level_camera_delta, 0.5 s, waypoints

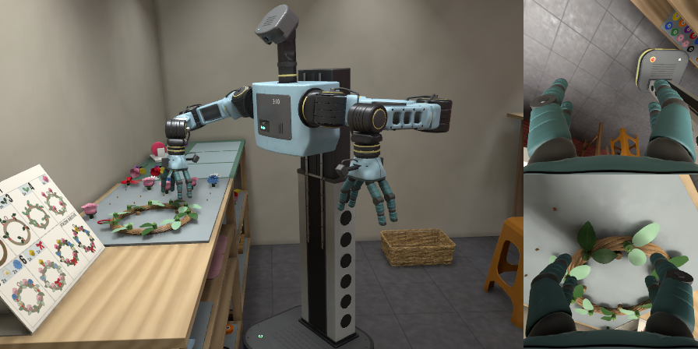R -324 429 1485, -9 99 -7, 65 0 -76, 105, tips 19 -61 132, 19 61 132, -19 60 132, -19 -60 131. L 231 354 987, 0 100 0, -55 0 84, 112, tips 19 66 131, 19 -66 131, -19 -66 131, -19 66 131. Base. Camera 513, -1 25 97, 100 5 0

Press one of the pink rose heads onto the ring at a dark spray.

R453480580505485495461t500521499i500479500m500479500r500522500 L500500500500500500500 B500500500
